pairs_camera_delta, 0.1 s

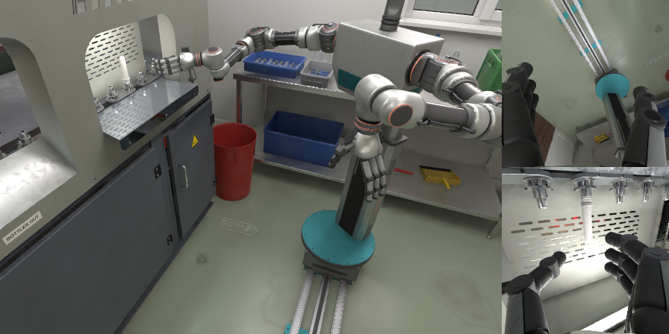R -387 -447 1389, -99 10 3, 4 59 -80, 52, tips 0 -35 145, 23 34 146, 0 34 147, -23 34 147. L 269 28 847, -3 81 59, -54 -51 67, 126, tips 0 76 145, 23 -74 147, 0 -74 147, -23 -74 147. Base. Camera 1712, 3 -80 -59

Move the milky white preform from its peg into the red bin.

R: position x=-47 y=+5 z=-5 rotation rx=-0.1 ry=-3.1 rz=+3.4 grip=-6 thumb thumb_x=+0 thumb_y=+4 thumb_z=+0 index index_x=+0 index_y=-4 index_z=+0 middle middle_x=+0 middle_y=-4 middle_z=+0 ring ring_x=+0 ring_y=-4 ring_z=+0 | L: position x=+0 y=+0 z=+0 | base forward=+0 left=+0 turn_left=+0.0
